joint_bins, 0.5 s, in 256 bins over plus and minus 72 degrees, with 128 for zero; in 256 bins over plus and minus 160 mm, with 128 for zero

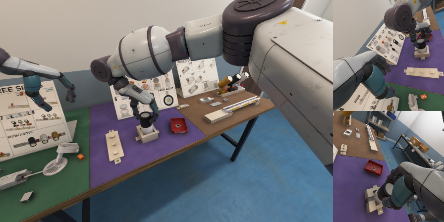R joints 147 9 -115 84 -67 110 -2, 728 0 921, -1 0 -100, -37 -93 1, 48, tips 21 23 153, 34 92 155, 8 91 154. L joints 151 69 -101 107 101 -62 4, 730 314 1034, -1 0 -100, -81 58 1, 55, tips 22 -20 153, 33 -95 155, 9 -95 155. Torso joints 292. Base. Camera 263 -16 1261, 82 -15 -56, -18 -98 0

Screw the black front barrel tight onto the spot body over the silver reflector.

124 134 125 111 174 115 206 70 128 128 128 128 128 128 128 128 128 128 128 128 128 128 128 128 117 128 128 128 128 128 128 128 128 128 127 128 128 128
